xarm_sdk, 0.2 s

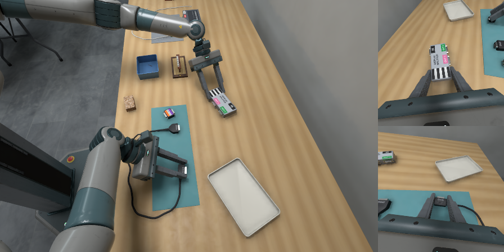R 601 -272 28, 69 -20 -70, -28 -96 0, 39. L 821 21 21, 15 -66 -74, -98 -20 -2, 60. Camera 578 -502 650, 12 53 -84, 97 -26 -2
right.set_servo_cartesian([600.8, -272.1, 27.8, 179.8, -45.9, -16.1])
right.set_gripper_position(257)
left.set_servo_cartesian([820.6, 20.8, 21.3, -178.6, -42.6, -79.2])
left.set_gripper_position(395)

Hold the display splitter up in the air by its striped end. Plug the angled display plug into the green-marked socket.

right.set_servo_cartesian([600.5, -272.6, 39.5, 179.8, -45.8, -15.7])
right.set_gripper_position(191)
left.set_servo_cartesian([818.6, 19.0, 46.7, -179.4, -42.7, -79.2])
left.set_gripper_position(330)
